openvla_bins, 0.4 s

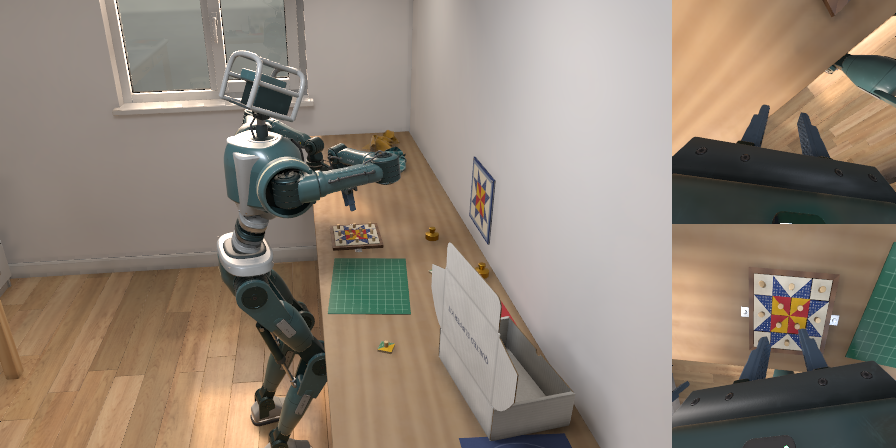R 51 -70 2183, 20 85 49, 37 40 -84, 40. L -79 -115 2395, 3 90 43, -78 29 -56, 40. Base. Camera 1026, -3 -90 -44

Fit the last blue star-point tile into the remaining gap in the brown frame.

158 96 121 117 116 154 94 128 128 128 128 128 128 94 128 128 128
